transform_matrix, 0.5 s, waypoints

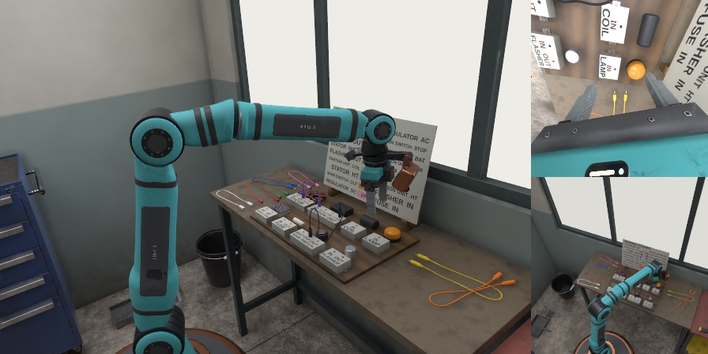R 438 -555 142, -1 -5 -100, 98 -19 0, 80. Base. Camera -547 -692 658, 83 40 -39, 40 -91 -10
matrix: 0.194 0.981 -0.006 0.438 0.980 -0.194 -0.052 -0.555 -0.053 0.004 -0.999 0.142; gripper: 0.080
base: 0.000 0.000 0.000

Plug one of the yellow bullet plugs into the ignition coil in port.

matrix: 0.406 0.894 0.190 0.346 0.809 -0.448 0.380 -0.716 0.425 0.000 -0.905 0.133
